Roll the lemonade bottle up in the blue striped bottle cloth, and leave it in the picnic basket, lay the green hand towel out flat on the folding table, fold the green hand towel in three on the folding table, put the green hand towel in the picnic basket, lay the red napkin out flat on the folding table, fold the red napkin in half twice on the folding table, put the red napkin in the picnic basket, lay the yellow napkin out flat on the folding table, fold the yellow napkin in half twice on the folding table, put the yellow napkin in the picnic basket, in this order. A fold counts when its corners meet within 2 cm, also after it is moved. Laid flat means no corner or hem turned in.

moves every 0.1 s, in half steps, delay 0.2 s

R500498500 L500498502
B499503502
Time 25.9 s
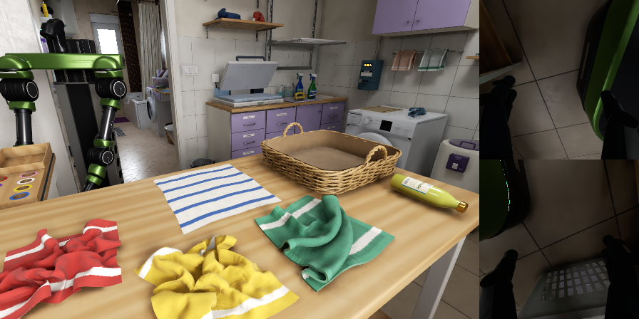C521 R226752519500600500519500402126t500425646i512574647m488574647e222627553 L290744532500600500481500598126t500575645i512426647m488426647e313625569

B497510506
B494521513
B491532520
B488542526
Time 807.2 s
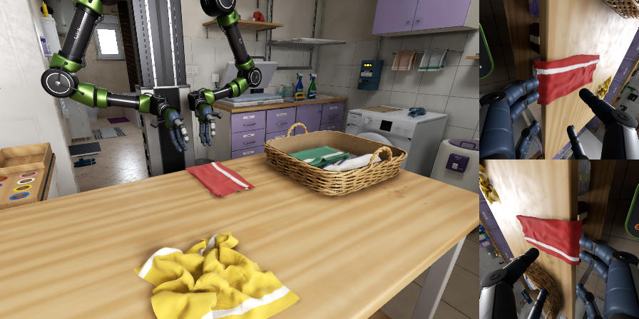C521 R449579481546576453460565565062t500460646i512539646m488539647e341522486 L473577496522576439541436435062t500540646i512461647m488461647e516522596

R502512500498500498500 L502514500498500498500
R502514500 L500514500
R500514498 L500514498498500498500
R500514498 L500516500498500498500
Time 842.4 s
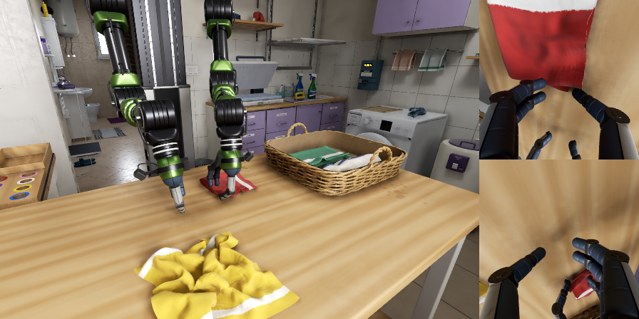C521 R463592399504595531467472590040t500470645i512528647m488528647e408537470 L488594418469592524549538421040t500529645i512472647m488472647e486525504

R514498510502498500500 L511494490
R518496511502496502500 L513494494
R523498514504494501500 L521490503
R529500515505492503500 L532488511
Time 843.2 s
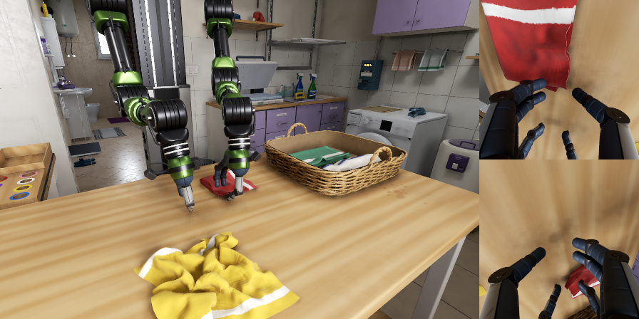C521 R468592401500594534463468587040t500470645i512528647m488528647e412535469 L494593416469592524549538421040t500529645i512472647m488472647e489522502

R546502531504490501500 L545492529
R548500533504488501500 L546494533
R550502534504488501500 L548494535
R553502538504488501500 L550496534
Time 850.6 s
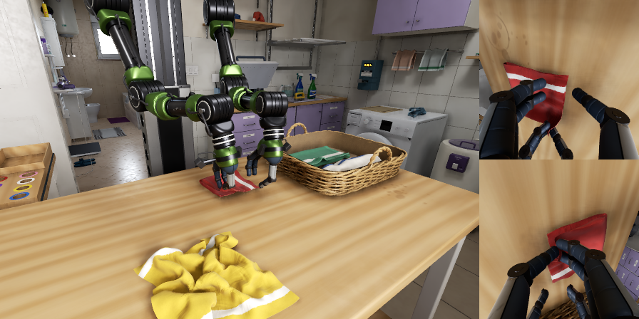C521 R492590419492592539451463579000t500493646i512504647m488505648e423532471 L517591431469592524549538421040t500529645i512472647m488472647e497530514

R486474502 L488502498
R484474503 L488502500
R485474505 L488504500
R488480504
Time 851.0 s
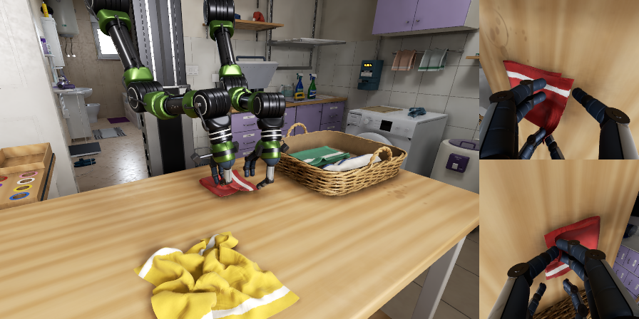C521 R490587419492592539451463579000t500493646i512504647m488505648e422532471 L515592431469592524549538421040t500529645i512472647m488472647e496530513

hold
hold
hold
hold
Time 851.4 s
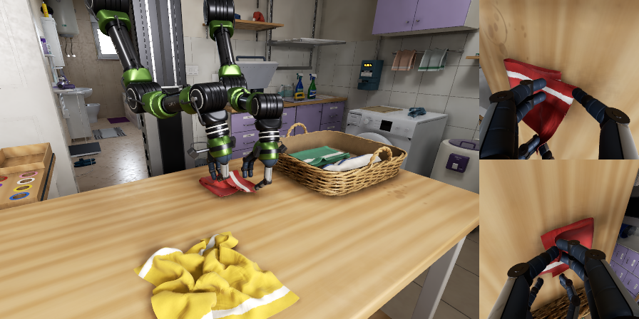C521 R488583419492592539451463579000t500493646i512504647m488505648e421533472 L514592431469592524549538421040t500529645i512472647m488472647e496530513

R498496502504500497500 L499496496496498503500
R496494501505502495500 L498496490495496507500
R494494501505502493500 L496496487495496507500
R494494501505504491500 L492498487495496509500
L488502488
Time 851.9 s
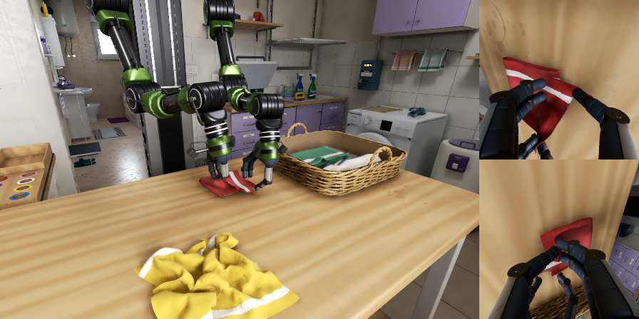C521 R488583419494591540451462579000t500493646i512504647m488505648e421533471 L514592429467592523549537421040t500529645i512472647m488472647e496530513

R496496503503504493500 L482504489495498507500
R496494503503502493500 L480508489497498505500
R496496503503502495500 L478510489497498505500
R496496501503502495500 L482508491497498505500
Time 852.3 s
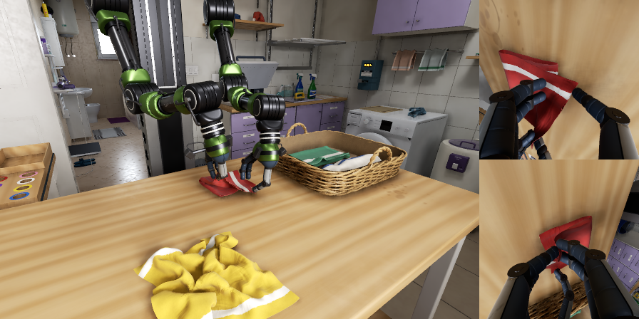C521 R487582419498591542451462579000t500493646i512504647m488505648e419534471 L512593427463591520549538421040t500529645i512472647m488472647e497529512

L485506494497498505500
R498498500502502498500 L490502500
L493502505
L494500511
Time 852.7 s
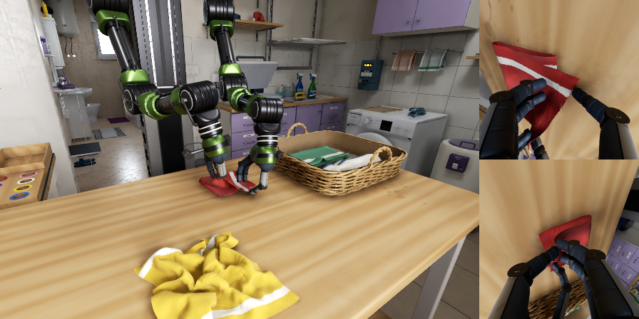C521 R487582419500590544451462579000t500493646i512504647m488505648e418534471 L509594425460590519549538421040t500529645i512472647m488472647e496529511

L492498515
L491498518
L489500518
L489500518
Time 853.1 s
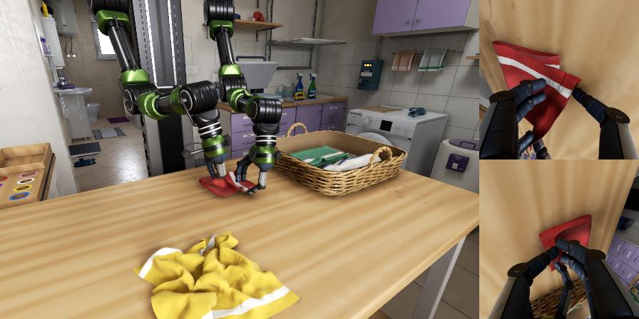C521 R487582419501590544451462579000t500493646i512504647m488505648e418534471 L508594427460590518549538421040t500529645i512472647m488472647e496530513

L488498516
L490498516
L492498513
L496496511
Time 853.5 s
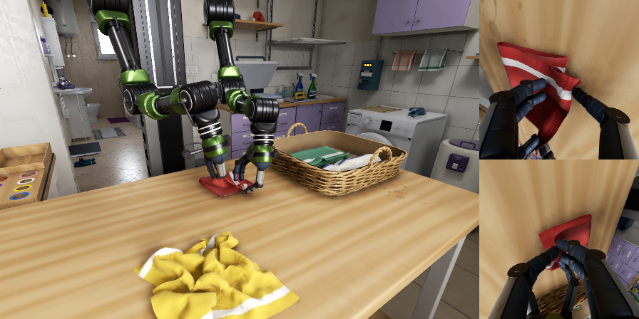C521 R487582419501590544451462579000t500493646i512504647m488505648e418534471 L507594429460590518549538421040t500529645i512472647m488472647e494532515

L497494509
L497492509
L499492508
L499490508
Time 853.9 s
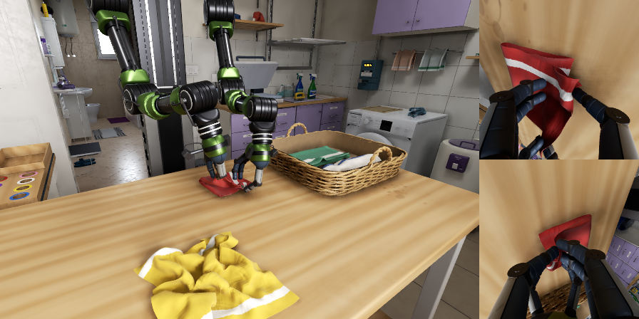C521 R487582419501590544451462579000t500493646i512504647m488505648e418534471 L506594431460590518549537421040t500529645i512472647m488472647e494533517

hold
L501492508
L501494508
L504494510
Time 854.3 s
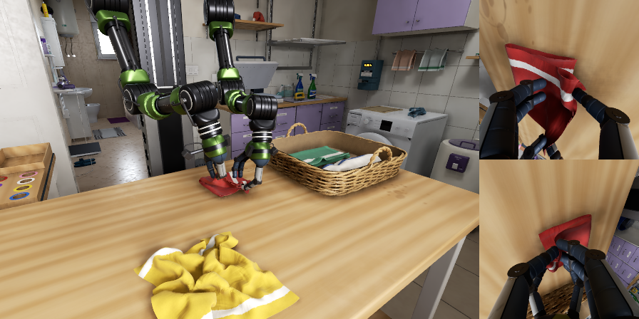C521 R487582419501590544451462579000t500493646i512504647m488505648e418534471 L506593431460590518549538421040t500529645i512472647m488472647e494533518

L503494508
hold
L501496504
hold
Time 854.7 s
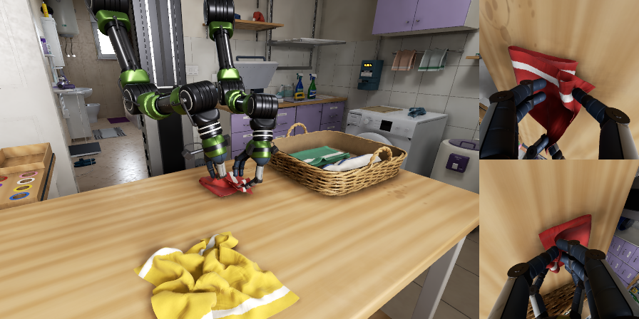C521 R487582419501590544451462579000t500493646i512504647m488505648e418534471 L507592432460590518549538421040t500529645i512472647m488472647e494534519

hold
L500500500
L500502498
L501502494
L501502492
L502502489
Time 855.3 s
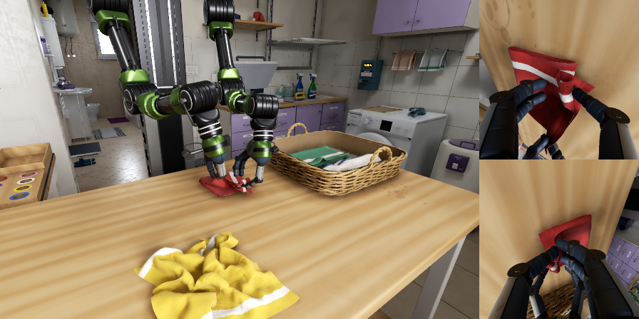C521 R487582419501590544451462579000t500493646i512504647m488505648e418534471 L507592432460590518549538421040t500529645i512472647m488472647e494534519

L504502489
L504502489
L506500487
L508500485
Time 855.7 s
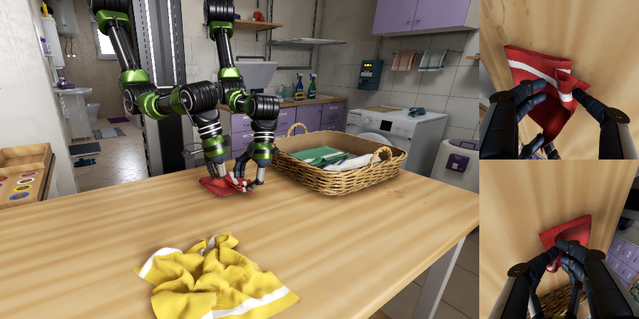C521 R487582419501590544451462579000t500493646i512504647m488505648e418534471 L507593430460590518549538421040t500529645i512472647m488472647e494533517

L511500482
L511500482
L511498482
L510498484
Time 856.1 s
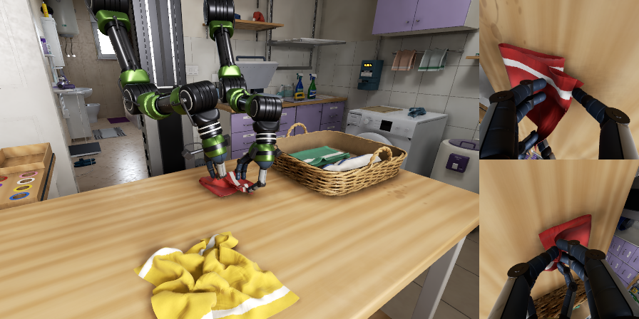C521 R487582419501590544451462579000t500493646i512504647m488505648e418534471 L509593428460590518549538421040t500529645i512472647m488472647e495531514

R499496504498500498500 L508498488
R497492507497500496500 L507498491
R498484511495500497500
R497478517493500495500 L504498497
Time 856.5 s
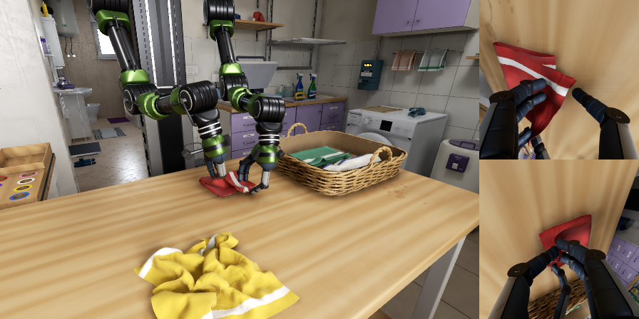C521 R487582419501590544451463579000t500493646i512504647m488505648e418534471 L510593425460590518549538421040t500529645i512472647m488472647e497528511

R495472521493500495500
R496470523493500495500 L504498501
R496468523493500495500
R496472523491500495500
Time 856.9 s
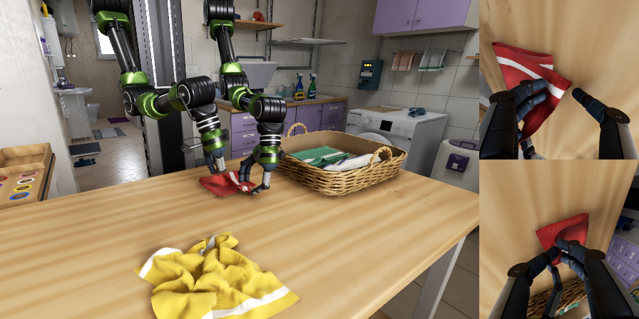C521 R487579421504591540450467580000t500493646i512504647m488505648e416536474 L511593424460590518549538421040t500529645i512472647m488472647e497528510

R495472521491500495500
R495474521491500495500 L500498502
R495474521491500493500
R496476523491500493500 L501498504
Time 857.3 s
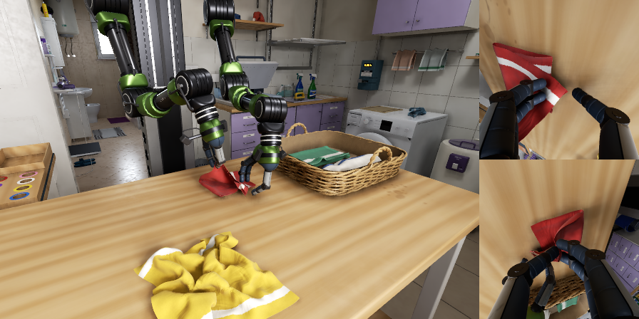C521 R486574425506593536450472582000t500493646i512504647m488505648e414538478 L512593424460590518549538421040t500529645i512472647m488472647e497527510

R496478523491500493500
R497482517 L501498504
hold
hold
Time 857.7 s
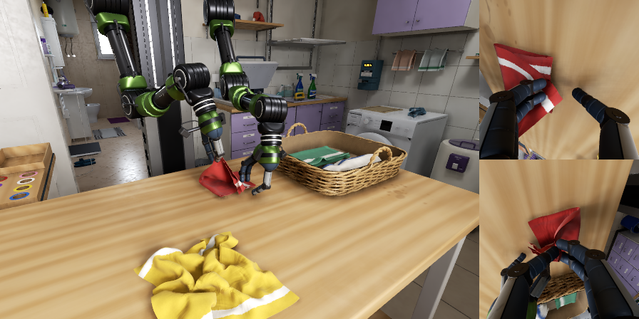C521 R486571428509594531449478583000t500493646i512504647m488505648e411540481 L512593424460590518549538421040t500529645i512472647m488472647e498528510

hold
hold
hold
R500500498502500498500 L501484504t500504500i500496500m500495500
R499504496504500497500 L503472508502500502500t500508500i500492500m500492500
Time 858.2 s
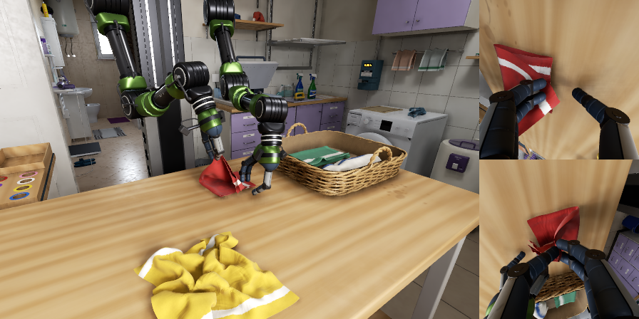C521 R485570428510595531449478583000t500493646i512504647m488505648e411540482 L512593424460590518549538421040t500529645i512472647m488472647e498527510

R499506492506500497500 L503466508
R500508490508502497500 L501468508505500503500m500495500
R500512486510502496500 L497478505507498505500
R500514486513504496500 L492486501507498507500
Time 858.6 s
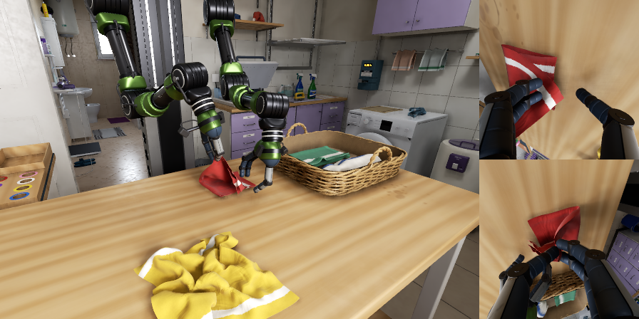C521 R486571427511594533448477583000t500493646i512504647m488505648e411540481 L512590425460589519549539422053t500536645i512466647m488466647e498528510

R499516482515504495500 L485496496510498509500
R499518482517504495500 L476502492510498511500
R499518482515504495500 L470506491510498513500
R499518482516504497500 L468506489510498513500
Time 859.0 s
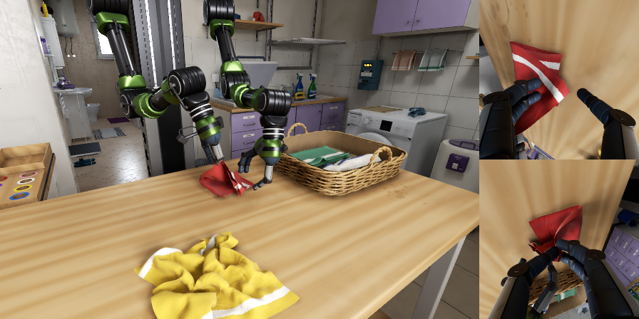C521 R486573425514591539449472582000t500493646i512504647m488505648e411539479 L511588425456587522548544424055t500537645i512465647m488464647e499526509

R500516486514502498500 L470508493508498511500
R500514488512502498500 L473510494503498508500
R501512492510502498500 L473516498503498508500
R499510494508502501500 L475516498501498506500
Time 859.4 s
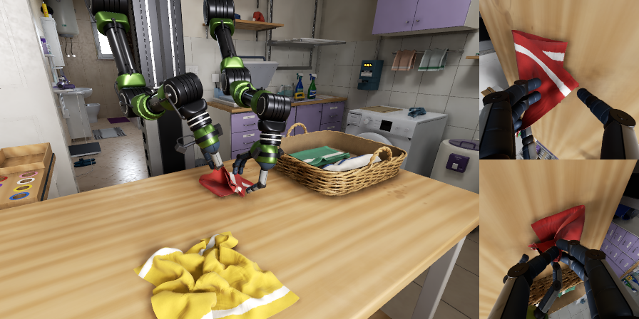C521 R486576422516587547450466580000t500493646i512504647m488505648e412538475 L506589423450583526546551427055t500537645i512465647m488464647e499522504

R499506496 L482512499
L490506502500498502500
L494502503
hold
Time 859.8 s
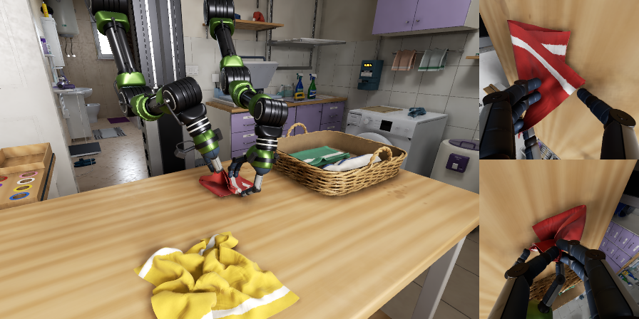C521 R486578421516585550451463579000t500493646i512504647m488505648e413537473 L503591422448581526545553428055t500537645i512465647m488464647e499521502

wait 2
L506496499
R498498502 L513494494
R498498502498500500500 L519490491
R498496502 L521488492
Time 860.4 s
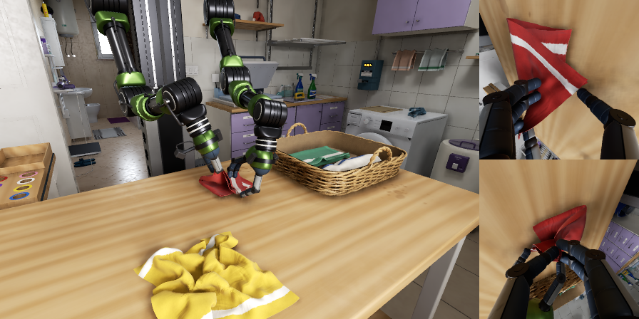C521 R486578421516585550451463579000t500493646i512504647m488505648e413536472 L503592423447581526545553428055t500537645i512465647m488464647e499521502

R499496504 L522484498
R497496505498498500500 L521484503
R497496507496498501500 L520480509497502496500
R497494505494498501500 L522478513497502494500
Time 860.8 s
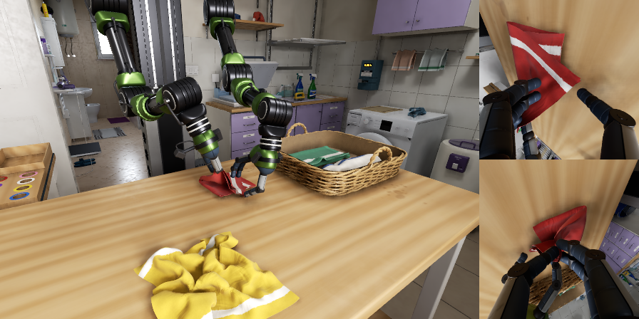C521 R486578421516585550451463579000t500493646i512504647m488505648e413537473 L506590421447581526545553428055t500537645i512465647m488464647e500518500

R497492507492498501500 L526472520494504489500
R495490509490498502500 L531468527491504485500
R494488511490498502500 L534462535491504481500
R492486513490498502500 L535460539491504481500
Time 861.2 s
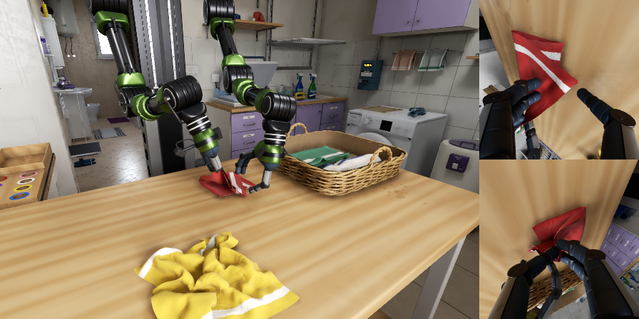C521 R485577421515587548450465579000t500493646i512504647m488505648e413537474 L510587422450582526546551427055t500537645i512465647m488464647e501520502

R490484516490498502500 L531458541491506481500
R489482518488498502500 L527458540491506481500
R487480520486498502500 L518460537489506480500
R484480525484496503500 L510464533487504480500
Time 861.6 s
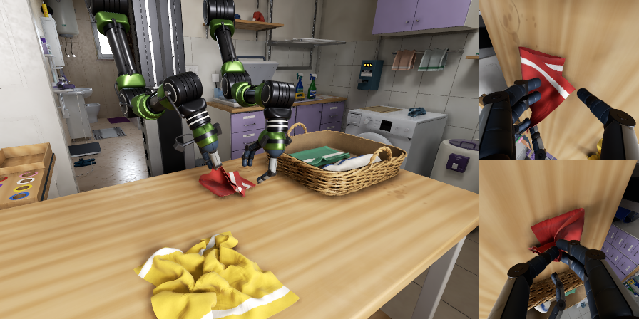C521 R484575423514589543450469581000t500493646i512504647m488505648e412538476 L515582427459588522549542423055t500537645i512465647m488464647e499527510

R479476532482496503500 L496468537483502481500
R474474541478496502500 L486472541480502479500
R468470550476496502500 L478474548478502479500
R466468554476498502500 L474476551479502481500
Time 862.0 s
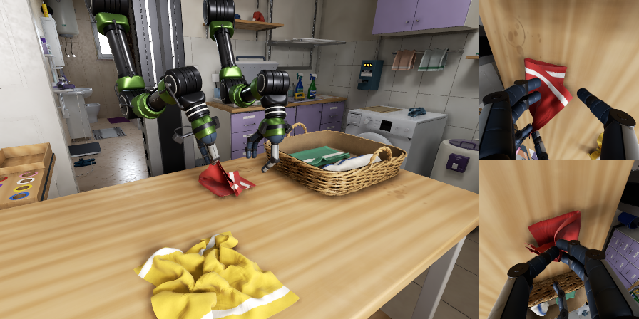C521 R482572426512593536449475582000t500493646i512504647m488505648e409540481 L518576433469594516551531420055t500537645i512465647m488464647e496533518

R474476541 L478484540484502487500
R484486525
R493494509 L495496509
hold
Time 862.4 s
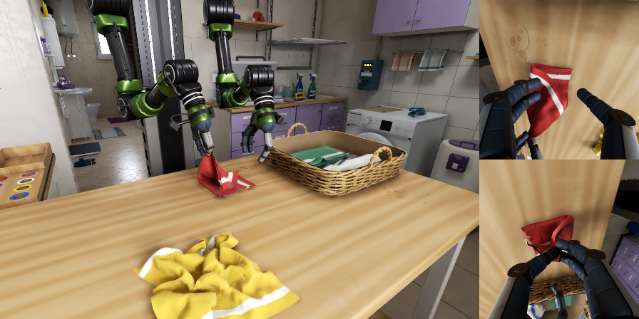C521 R477568433511596524448485584000t500493646i512504647m488505648e403544489 L515573440479598505552516416055t500537645i512465647m488464647e491540530

hold
hold
R498498502498498500500
hold
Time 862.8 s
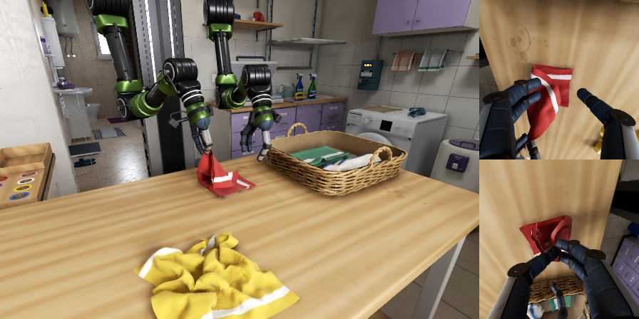C521 R477568434511597523448485584000t500493646i512504647m488505648e403544490 L514572440481598504552514416055t500537645i512465647m488464647e490540532

hold
R500500502500500500500
hold
R495496507498500498500
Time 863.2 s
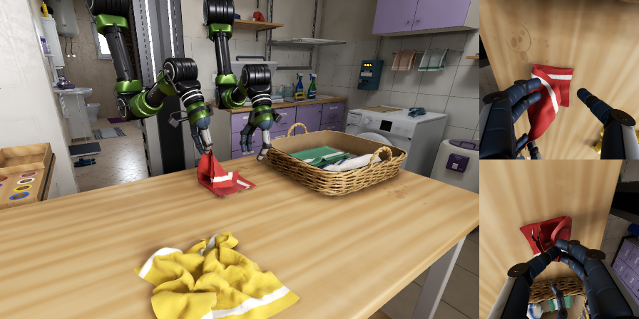C521 R477567434510597523447486584000t500493646i512504647m488505648e403544490 L514572441481598504552514416055t500537645i512465647m488464647e490540532

R486490525491500497500
R472484541485500496500
R464482555479500495500
R461484559477500494500
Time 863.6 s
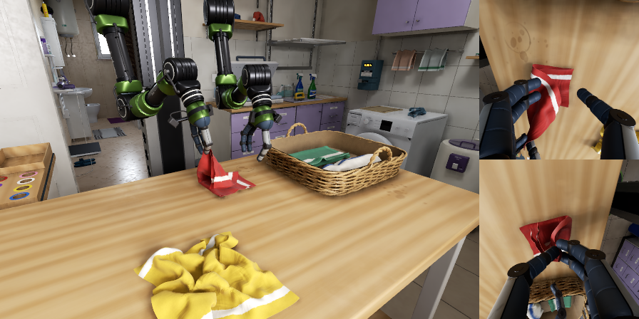C521 R476567435511597522447487584000t500493646i512504647m488505648e402544491 L514572440481598504552514416055t500537645i512465647m488464647e490540532

R461488561476500492500
R461494559476500490500
R461502561474500488500
R461510561471500486500
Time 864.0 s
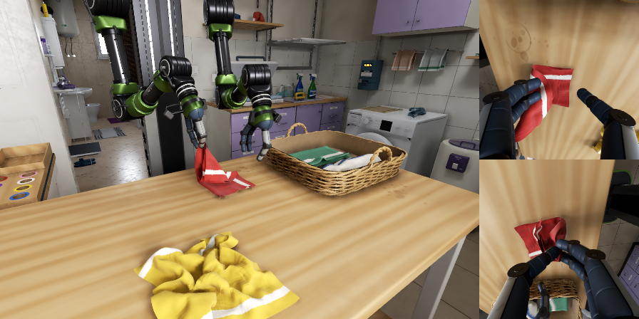C521 R471565443514599510447499585000t500493646i512504647m488505648e392546500 L514572441481598504552514416055t500537645i512465647m488464647e490540532

R462518563471500485500
R461524561471500485500
R463530561471500483500
R465532557471500483500
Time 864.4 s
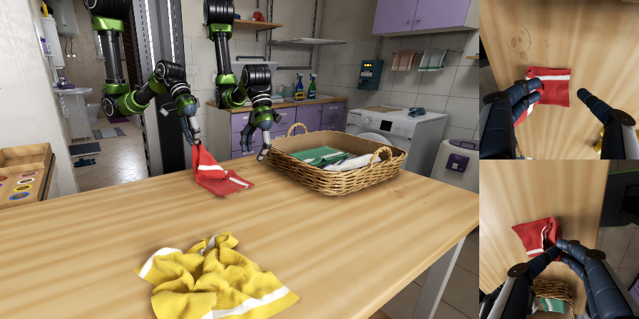C521 R465566452521598495448515584000t500493645i512504648m488505648e376546511 L514572440481598504552514416055t500537645i512465647m488464647e490540532

R466536552471500485500
R469536548473500484500
R473542545475498486500
R475546543477498486500
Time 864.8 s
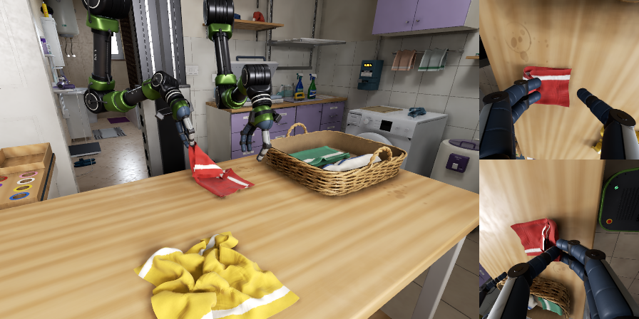C521 R460571460529594480451533581000t500493645i512504648m488505648e356541517 L514572441481598504552514416055t500537645i512465647m488464647e490540532

R476550540477498486500
R478552538477500486500
R479550534477500486500
R483548531479500485500
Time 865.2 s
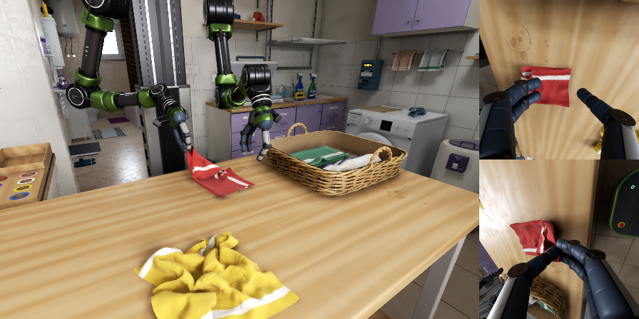C521 R456578467536588468453547575000t500493645i512505648m488505648e342536513 L514572440481598504552514416055t500537645i512465647m488464647e490540532

R485544529482498487500
R486542527484500488500
R488540524484500490500
R489538522485500492500
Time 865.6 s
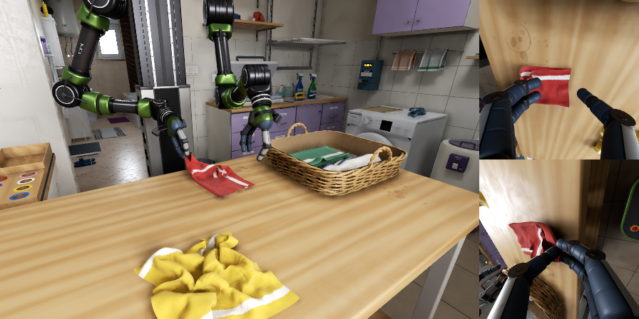C521 R453586471542580458457558569000t500493645i512505648m488505648e337533503 L514572440481598504552514416055t500537645i512465647m488464647e490540531

R489538520487500492500
R490532516488500492500
R494522511
R497510507495500497500
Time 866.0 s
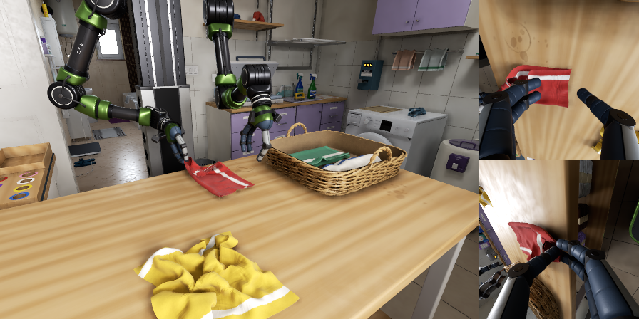C521 R451592474546574452460566564000t500493645i512505648m488505648e339534494 L514572440481598504552514416055t500537645i512465647m488464647e490540532

hold
hold
hold
hold
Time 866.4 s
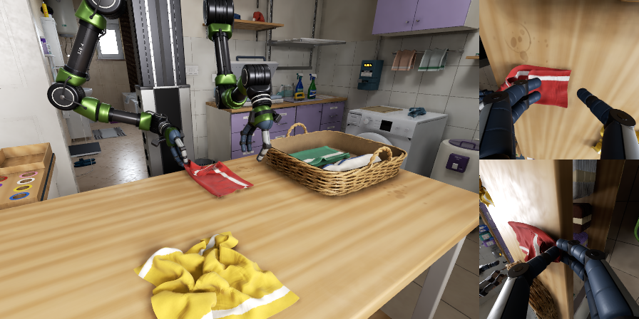C521 R450595475548571449462569561000t500493645i512505648m488505648e341534491 L514572440481598504552514416055t500537645i512465647m488464647e490540532

hold
Rt500511494i500490494m500489494
R499500504t500498498i500503497m500503497
Rt500486500i500515499m500515498
Rt500482501i500518500m500518499
Rt500484502i500516501m500517501
Rt500492500i500508500m500509500
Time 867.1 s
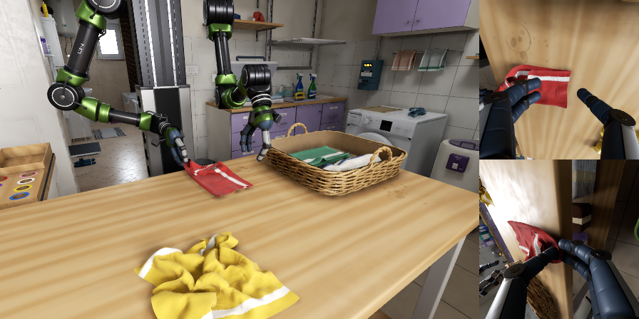C521 R450595476548571449462569561007t500487644i512511646m488511646e341534491 L514572440481598504552514416055t500537645i512465647m488464647e490540532

Rt500498500m500503500
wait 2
R499498504
R497498507
R495498509
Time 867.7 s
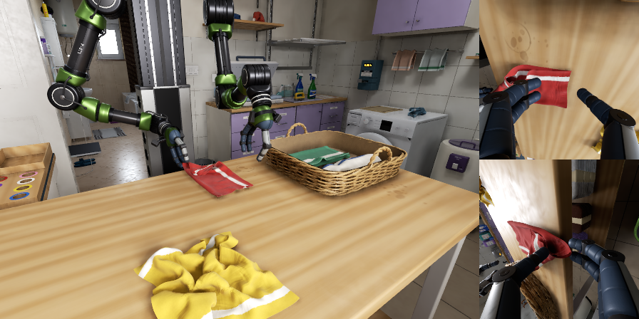C521 R450595476548571449462569561030t500476645i512523646m488523646e341534491 L514572440481598504552514416055t500537645i512465647m488464647e490540532

R494500511
R494500511
R492498513
R492498513
